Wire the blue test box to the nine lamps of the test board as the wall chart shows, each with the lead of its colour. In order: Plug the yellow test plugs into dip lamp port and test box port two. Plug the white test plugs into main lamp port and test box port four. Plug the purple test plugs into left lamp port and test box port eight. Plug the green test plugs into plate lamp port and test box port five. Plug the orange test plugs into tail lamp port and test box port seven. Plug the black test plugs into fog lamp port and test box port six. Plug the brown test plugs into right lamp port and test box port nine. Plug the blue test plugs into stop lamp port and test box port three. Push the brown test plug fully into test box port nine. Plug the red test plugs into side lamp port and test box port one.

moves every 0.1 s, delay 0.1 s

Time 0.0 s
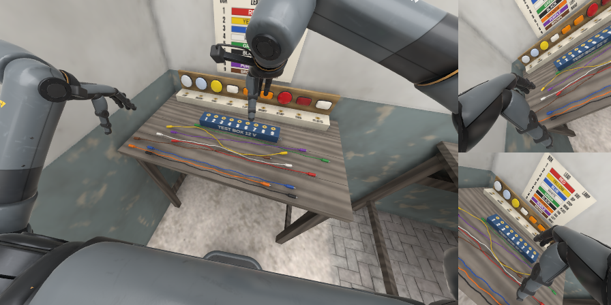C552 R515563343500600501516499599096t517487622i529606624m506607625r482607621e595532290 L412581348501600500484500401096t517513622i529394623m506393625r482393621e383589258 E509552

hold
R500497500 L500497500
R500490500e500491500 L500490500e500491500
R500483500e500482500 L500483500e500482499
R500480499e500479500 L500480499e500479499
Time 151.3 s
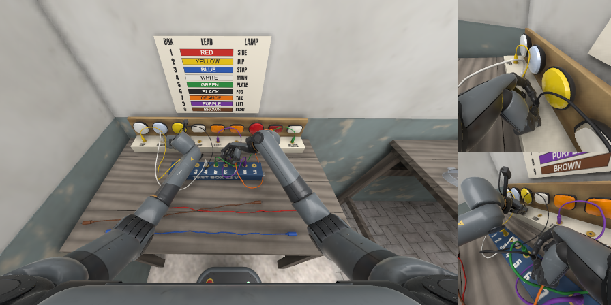C549 R494639358442567454451516586000t512537607i525557611m506545563r486543556e566614276 L436645399517571568599489487001t518465608i525441609m506455563r486457556e434615275 E500549

R498495502494500500500
R496497503491500499500
R495500503488500499500
R495501503489500499500
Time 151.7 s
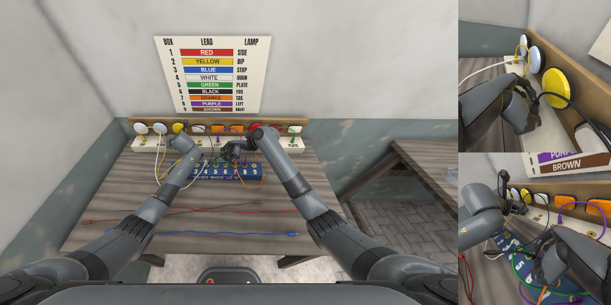C549 R493636358442564449451523584000t512537607i525557611m506545563r486543556e565612279 L436645399517571568599489487001t518465608i525441609m506455563r486457556e434615275 E500549

R497501502493500499500
R498501501496500499500
hold
hold
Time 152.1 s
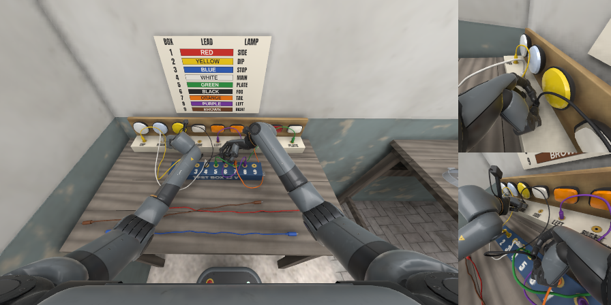C549 R492636358443558441452534581000t512537607i525557611m506545563r486543556e563609283 L436645399517571568599489487001t518465608i525441609m506455563r486457556e434614275 E500549

hold
hold
R503502500
R506504499
R507506499499500500500
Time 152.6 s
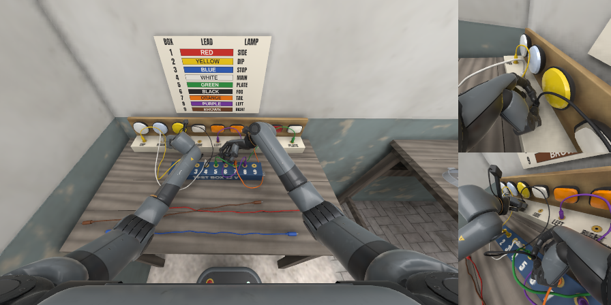C549 R492636358443558441452534581000t512537607i525557611m506545563r486543556e563609283 L436645399517571568599489487001t518465608i525441609m506455563r486457556e434615275 E500549

R505507499
R503507500
R500505501
R496503502
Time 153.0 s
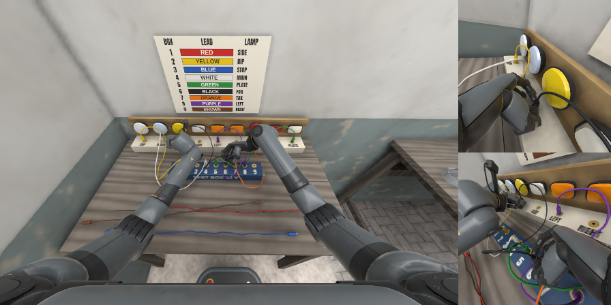C549 R495639357443557441452535580000t512537607i525557611m506545563r486543556e564610281 L436645399517571568599489487001t518465608i525441609m506455563r486457556e434615275 E500549

R493501503
R491500504
R491500504e499496505
Re502497503
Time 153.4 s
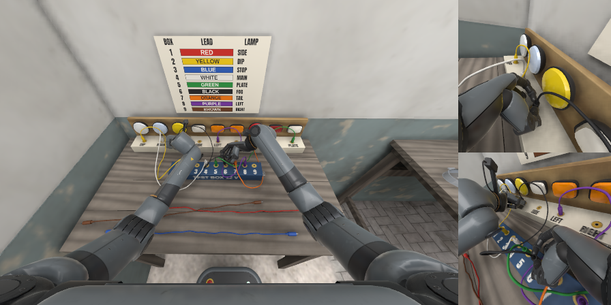C549 R492639358443557441451535580000t512537607i525557611m506545563r486543556e562610283 L436645399517571568599489487001t518465608i525441609m506455563r486457556e434615275 E500549

hold
R503500500
R506500499
R507500498
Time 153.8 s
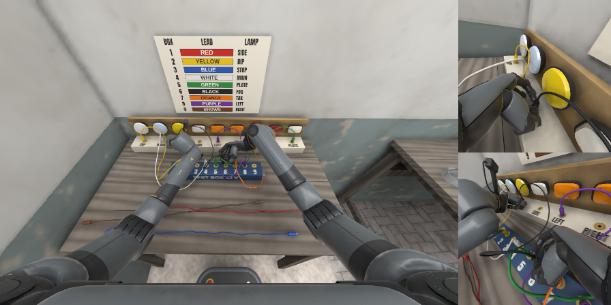C549 R491639358443557441452535580000t512537607i525557611m506545563r486543556e563609283 L436645399517571568599489487001t518465608i525441609m506455563r486457556e434614275 E500549

R507499498
hold
R501501501
R500502501
